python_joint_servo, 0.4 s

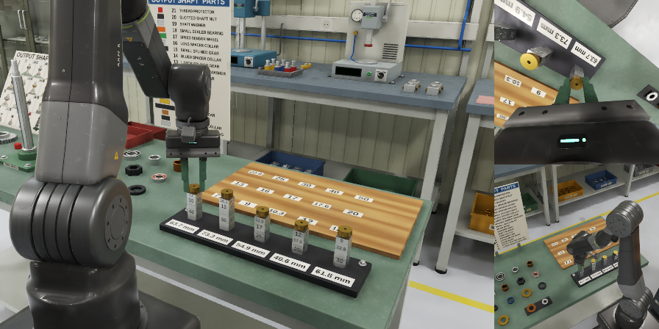R joints -22 26 110 0 45 165, 418 72 84, 0 0 -100, -59 80 0, 23. Torso joints 381. Base. Camera -263 -441 468, 81 45 -37, 50 -87 2
arm.servo_j([-0.376, 0.448, 1.912, 0.004, 0.779, 2.880])
arm.gripper.move(0.023)
torso.move(0.381)
base.move(0.000, 0.000, 0.000)

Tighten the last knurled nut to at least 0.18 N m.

arm.servo_j([-0.377, 0.450, 1.911, 0.003, 0.779, 2.895])
arm.gripper.move(0.038)
